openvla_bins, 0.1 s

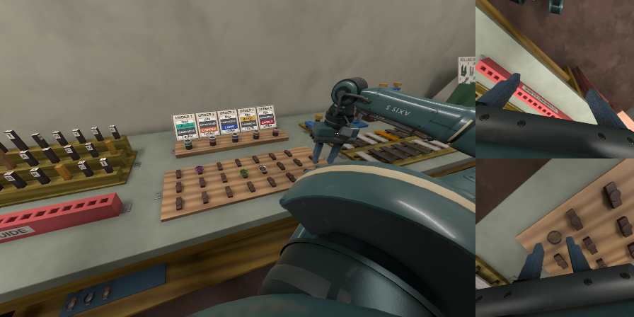R 276 4 515, 0 82 58, -100 -4 5, 38. L -426 83 102, 0 82 57, -67 42 -61, 110. Base. Head -48 35. Camera 333, 0 -82 -57

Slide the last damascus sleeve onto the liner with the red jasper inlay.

129 132 131 128 128 128 88 128 128 128 128 128 128 255 128 128 128 128 128
